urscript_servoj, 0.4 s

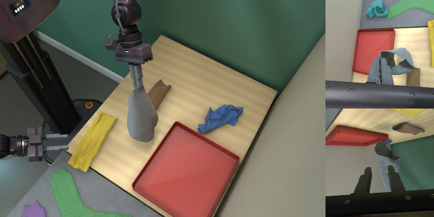R joints -42 21 17 102 -50 20 -2, 327 -222 983, 68 67 -31, -70 71 0, 32. L joints 119 33 -125 119 -34 -9 -102, 500 11 1210, 41 -42 -81, -90 -3 -44, 2. Torso joints 947. Base. Camera 817 -381 1957, -24 42 -88, 85 53 2
servoj([-0.7359, 0.3706, 0.2946, 1.7726, -0.8781, 0.3438, -0.0320]) # right
rq_move(182) # right
servoj([2.0815, 0.5805, -2.1787, 2.0702, -0.5967, -0.1556, -1.7796]) # left
rq_move(250) # left
set_torso([0.947])
set_base([0.000, 0.000, 0.0000])

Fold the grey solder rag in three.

servoj([2.0546, 0.6098, -2.1483, 2.0875, -0.6187, -0.1702, -1.6151]) # left
rq_move(255) # left
set_base([0.000, 0.000, -0.0001])
